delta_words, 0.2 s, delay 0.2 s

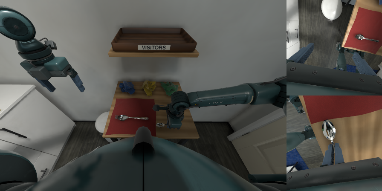R 140 495 230, 0 100 1, 3 -1 100, 5. L -305 263 275, 0 100 0, 100 0 0, 110. Base. Head 0 48. Camera 536, 0 74 67, 100 0 0

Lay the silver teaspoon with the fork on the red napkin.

R left 56 up 13 away 19 tipaway 0 open 1 L right 0 B500500500 E501500
